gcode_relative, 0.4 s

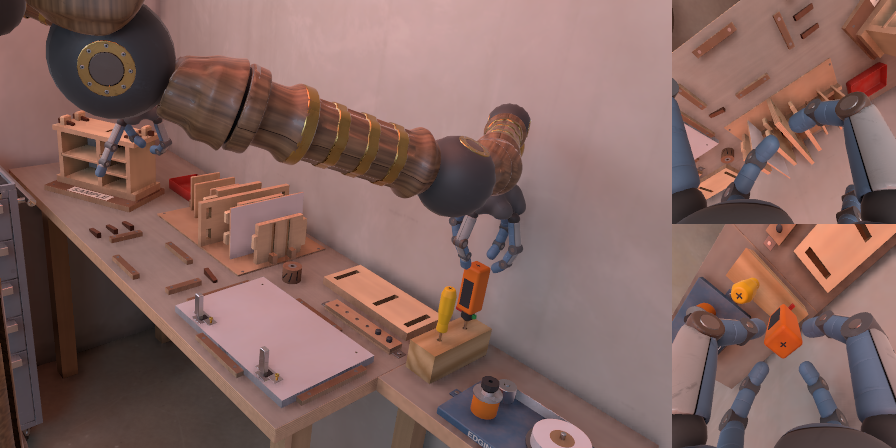R 855 -245 248, 0 0 -100, 100 -2 0, 65, tips 0 -43 179, 43 0 179, 0 42 179, -43 0 179. L 500 532 291, 26 17 -95, -27 96 10, 23, tips 0 21 163, 146 0 157, 0 -21 163, -146 0 158. Base. Camera -194 -890 822, 63 66 -41, 75 -66 10

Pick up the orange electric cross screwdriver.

T1 G91 G1 X-0.5 Y-1.0 Z-38.6 A0.1 B-0.2 C-0.2 S66.1
T2 G91 G1 X0.0 Y0.0 Z0.0 A0.0 B0.0 C0.0 S23.0
